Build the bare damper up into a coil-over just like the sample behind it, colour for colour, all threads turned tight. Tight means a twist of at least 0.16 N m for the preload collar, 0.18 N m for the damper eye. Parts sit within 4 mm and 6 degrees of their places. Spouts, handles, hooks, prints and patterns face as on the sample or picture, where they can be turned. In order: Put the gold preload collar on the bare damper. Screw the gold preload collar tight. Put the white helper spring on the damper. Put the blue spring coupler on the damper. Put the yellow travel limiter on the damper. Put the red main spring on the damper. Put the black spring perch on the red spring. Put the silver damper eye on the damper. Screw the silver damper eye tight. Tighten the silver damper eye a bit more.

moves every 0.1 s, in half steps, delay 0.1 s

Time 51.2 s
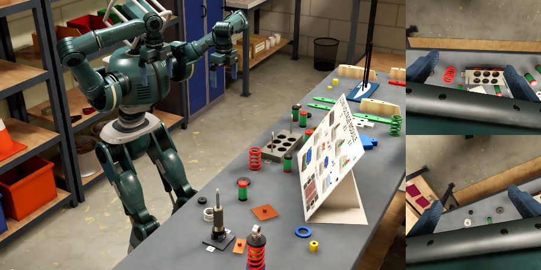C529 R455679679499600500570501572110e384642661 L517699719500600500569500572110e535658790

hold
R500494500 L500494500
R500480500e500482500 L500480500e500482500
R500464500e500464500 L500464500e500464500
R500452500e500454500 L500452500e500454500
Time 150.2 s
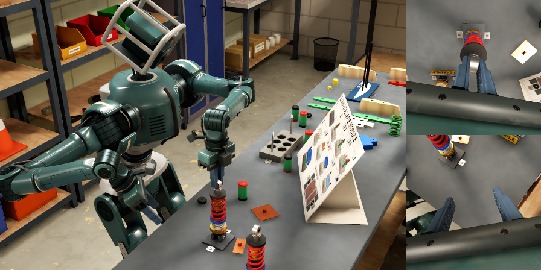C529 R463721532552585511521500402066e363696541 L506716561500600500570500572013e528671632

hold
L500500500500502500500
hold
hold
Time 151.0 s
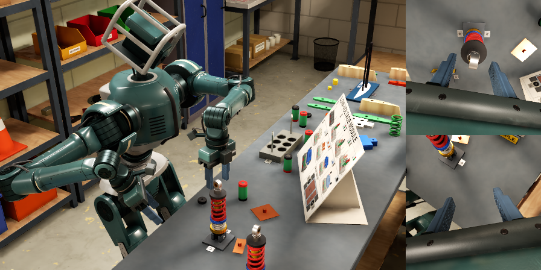C529 R463721532552585511521500402066e363696541 L507713561500600500571500571061e528670632

L481418513e485442508
L472414521e481428513
L465418523e476426515
L473438519e479446512
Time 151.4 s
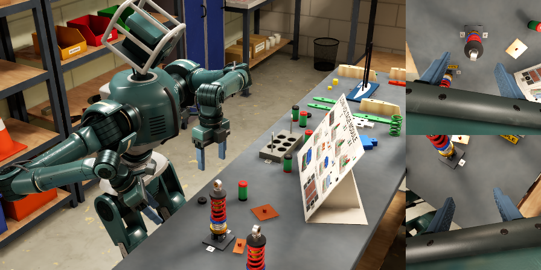C529 R463721532552585511521500402066e363696541 L502695564500600500571500571075e525659633

L484460512
L492480506
hold
hold
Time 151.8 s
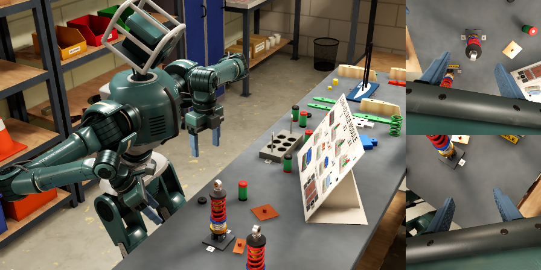C529 R463721532552585512521500402066e363696541 L498688566500600500571500571075e522651635

hold
L500500500500460500469
L500500500500422500500
L502500501500406500500
L500500500502404501500
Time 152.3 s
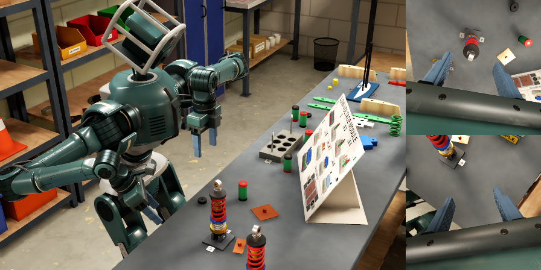C529 R463721532552585511521500402066e363696541 L498688566500600500541500591060e522650636

L500500500502402501500
L500500500500404500500
L503500499501404498500
L500500500500404500500
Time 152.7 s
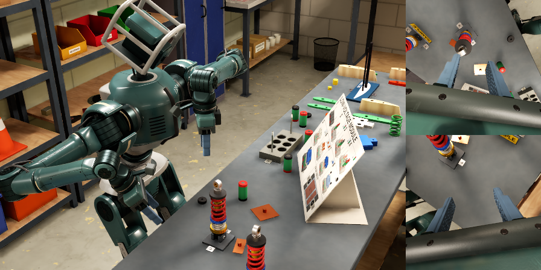C529 R463721532552585511521500402066e363696541 L498688566500600500471500596044e520647636

L498500499500404500500e489480507
L500500500500404500500
L500500500500404500500
L500500500500404500500
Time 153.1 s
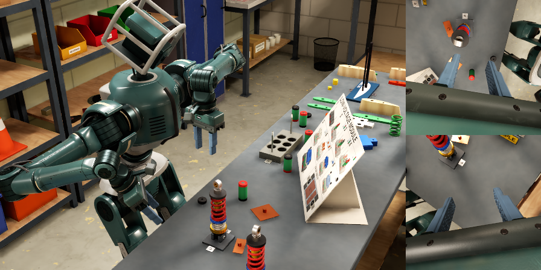C529 R463721532552585511521500402066e363696541 L498688566500600500420500560044e518644637

L502500501500404500500
L500500500500404500500
L500500500500404500500
L503502499500410500492e484480505
